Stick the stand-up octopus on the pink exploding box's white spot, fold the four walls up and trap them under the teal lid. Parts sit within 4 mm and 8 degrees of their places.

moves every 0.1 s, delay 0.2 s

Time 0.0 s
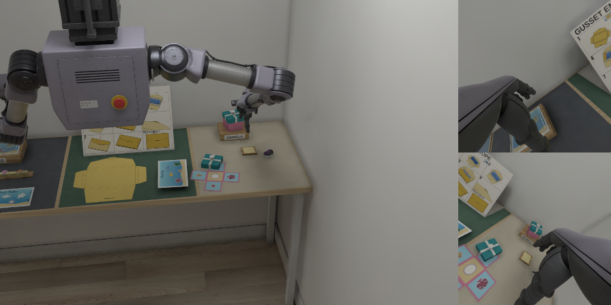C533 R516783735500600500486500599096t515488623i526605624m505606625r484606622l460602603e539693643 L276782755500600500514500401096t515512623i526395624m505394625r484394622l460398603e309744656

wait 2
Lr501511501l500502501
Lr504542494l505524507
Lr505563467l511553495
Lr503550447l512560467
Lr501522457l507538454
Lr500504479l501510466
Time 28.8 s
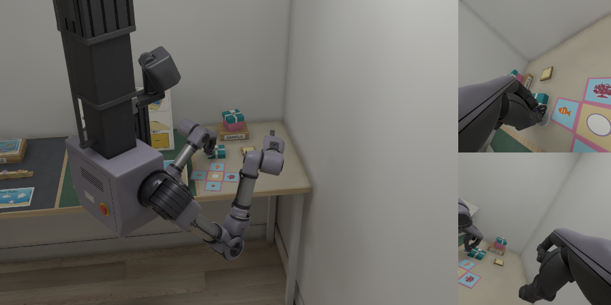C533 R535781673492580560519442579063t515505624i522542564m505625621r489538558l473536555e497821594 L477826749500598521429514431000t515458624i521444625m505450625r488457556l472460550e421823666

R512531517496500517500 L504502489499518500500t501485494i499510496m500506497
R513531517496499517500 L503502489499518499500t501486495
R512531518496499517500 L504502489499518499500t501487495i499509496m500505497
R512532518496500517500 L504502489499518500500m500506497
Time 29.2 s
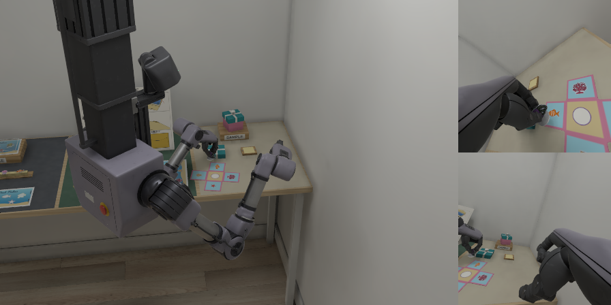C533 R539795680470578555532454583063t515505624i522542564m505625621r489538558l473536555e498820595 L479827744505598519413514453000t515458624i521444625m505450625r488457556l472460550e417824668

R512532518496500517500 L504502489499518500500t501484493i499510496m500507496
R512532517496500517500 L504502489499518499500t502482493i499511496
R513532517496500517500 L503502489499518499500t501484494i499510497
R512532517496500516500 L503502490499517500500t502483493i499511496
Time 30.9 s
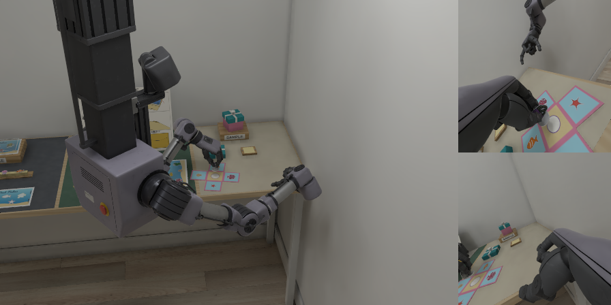C533 R550827698427553544547493588063t515505624i522542564m505625621r489538558l473536555e509805607 L484832731516598509403515520000t515458624i521444625m505450625r488457556l472460550e411824678

L500515500501510503500
L500515500501509503500
L501512500500506502500
L500509500500503501500
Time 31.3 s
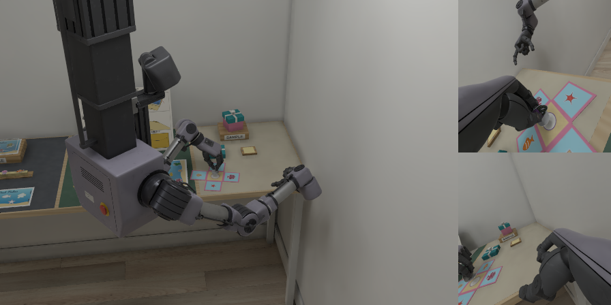C533 R550827698427553544547492588063t515505624i522542564m505625621r489538558l473536555e509805607 L484836731514599508405511529000t515458624i521444625m505450625r488457556l472460550e411823679

L500507500
L500507500
L500504500
Lt502485495i499510496
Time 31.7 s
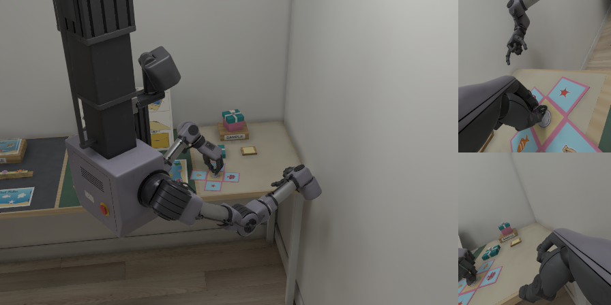C533 R550827698427553544547493588063t515505624i522542564m505625621r489538558l473536555e509805607 L484841731512599507407509535000t515458624i521444625m505450625r488457556l472460550e411823680

Lt502483493m500506497
Lt502481492i499512495m500507496
hold
Lt502482493m500507497
L500502500
L500498500499501498500
L500493499499501496500
R500500500 L504488499499503491500t502485494i499510496m500506497
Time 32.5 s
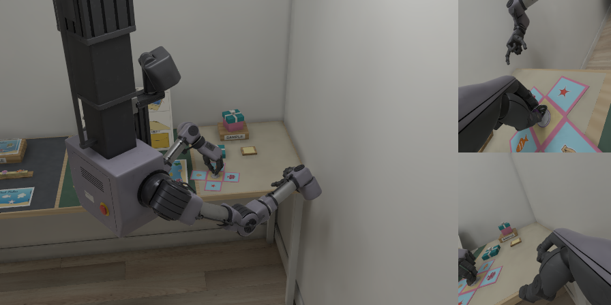C533 R550827698427553544547493588063t515505624i522542564m505625621r489538558l473536555e509805607 L484841731513599507407509535000t515458624i521445625m505450625r488457556l472460550e411823680

L509486498498506486500t502488496i499509497m500504498
L515486496497509484500t502486495i499509496m500505497
L519488496497511486500t502484494i499510496m500506497
L524488496497512486500t501486494i499509496m500505497
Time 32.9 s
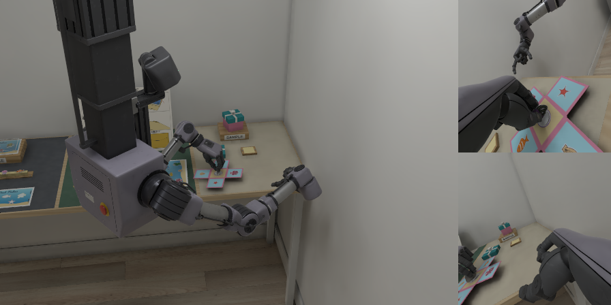C533 R550827698427553544547493588063t515505624i522542564m505625621r489538558l473536555e509805607 L488835730531595503414527542000t515458624i521444625m505450625r488457556l472460550e407823683

L525489497496512487500t501487495m500504498
L524490497496513487500t501485494i499510496m500505497
R498501501 L523491497495513487500t502483494i499511496m500506497
R490505505 L522491498494512487500t502485494i499510496m500505497
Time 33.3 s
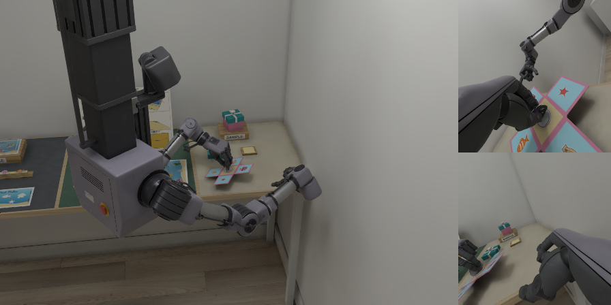C533 R550827698427553544547492588063t515505624i522542564m505625621r489538558l473536555e509805607 L498831728546588492427543554000t515458624i521444625m505450625r488457556l472460550e409820688

R481509511500499500500 L519490500493510487500t502484494i499511496m500506497
R476511513 L512491501493507487500t502482492i499512495m500507496
R477510512 L506493502494504488500t502484494i499511496m500506497
R487505507 L501497501496502493500t501486495i499510496
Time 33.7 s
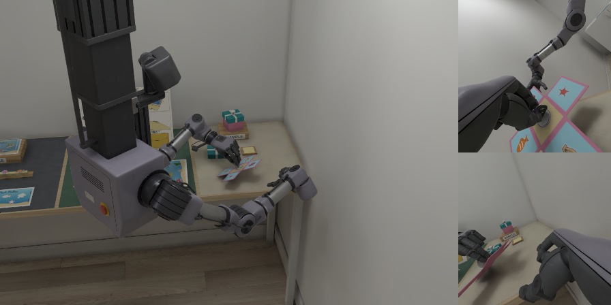C533 R545830701427553543547492588063t515505624i522542564m505625621r489538558l473536555e506807608 L507826727560576476447560560000t515458624i521444625m505450625r488457556l472460550e415812695

R496502502 L500499500t501488496m500504498
Li499509496
hold
hold
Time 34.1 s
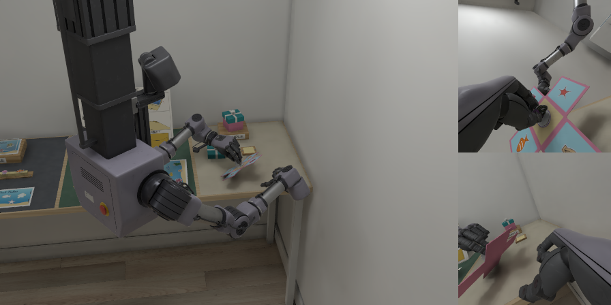C533 R540832704427553543547492588063t515505624i522542564m505625621r489538558l473536555e502809609 L508824727566569470455568558000t515459624i521445625m505450625r488457556l472460550e415809698

R484499509 L500500500501499500500
R469498518 L500501500
R460498522
R462497521 L499502501500499501500
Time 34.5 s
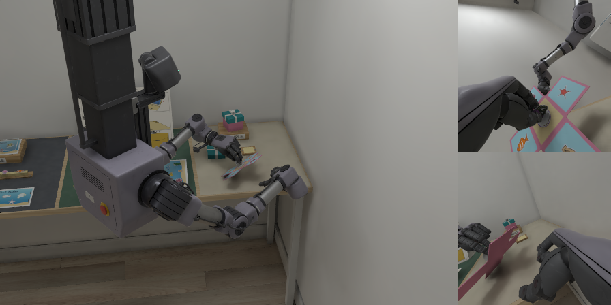C533 R534831707427553543547492588063t515505624i522542564m505625621r489538558l473536555e497812611 L509824727566570471454567558000t515459624i521444625m505450625r488457556l472460550e415809697

R468498518 L501502500
R475499515 L501503499
R485500509 L500505500
R492500505 L500507500
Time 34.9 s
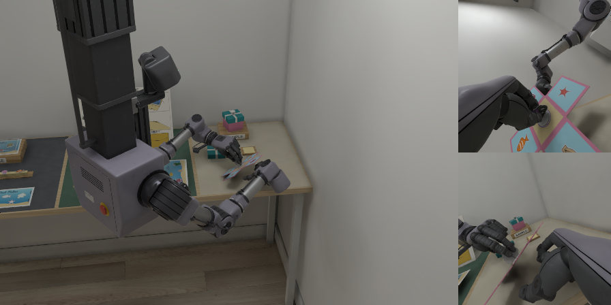C533 R520830715427553543547493588063t515505624i522542564m505625621r489538558l473536555e486814616 L509825727565570472453567558000t515459624i521444625m505450625r488457556l472460550e415810697

R496504503 L500509500
R496507502 L500511499
R497511502 L500514500
R498513501 L500516500
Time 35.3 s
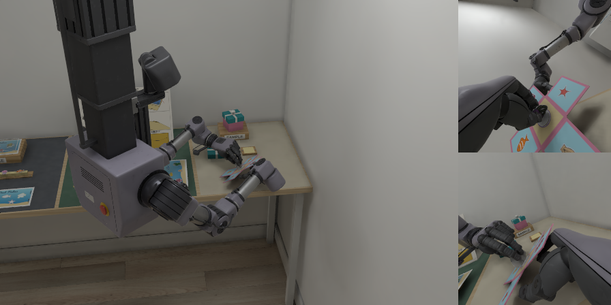C533 R517831717427553543547492588063t515505624i522542564m505625621r489538558l473536555e484814617 L509828727566570472453567558000t515458624i521444625m505450625r488457556l472460550e415810697

R499514501i500500499 L501515500501500501500
R499513500 L501513499502500502500
R499510500 L503510498504500506500
R500507500 L505507497506500510500
